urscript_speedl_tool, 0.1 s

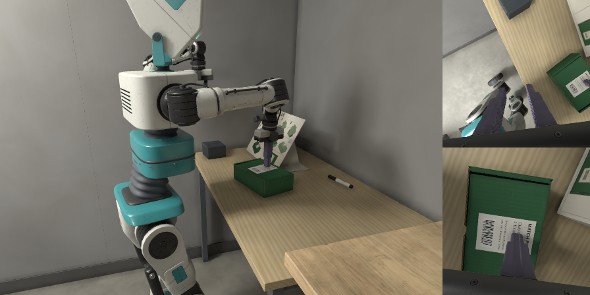R 200 468 1252, -3 100 4, 88 0 48, 0. L -102 215 1367, 2 100 0, 100 -2 -4, 40. Base. Camera 1342, -1 29 96, 100 2 0

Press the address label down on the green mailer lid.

speedl(in_tool([-0.001, -0.034, 0.051, 0.00, 0.00, 0.00]), a=5) # right
rq_move(255) # right
speedl(in_tool([0.000, 0.000, 0.000, 0.00, 0.00, 0.00]), a=5) # left
rq_move(175) # left
set_base([0.000, 0.000, 0.00])
